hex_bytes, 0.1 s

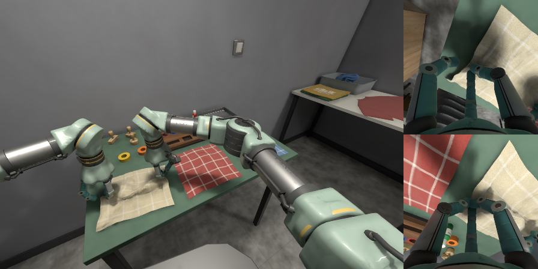R -151 480 423, 4 100 3, -88 5 -48, 0, tips 0 -6 146, 6 1 141, -7 7 147. L -337 484 331, -7 99 -8, 3 8 100, 18, tips 0 7 146, 28 -16 147, -10 -5 148. Base. Head -19 35. Camera 533, 0 57 82, 100 0 0

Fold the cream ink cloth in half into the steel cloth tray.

8018007F5800800800CFA8008008008008008008008008007FE7F97E2800800800E53800800800800800800800800800800800800800800
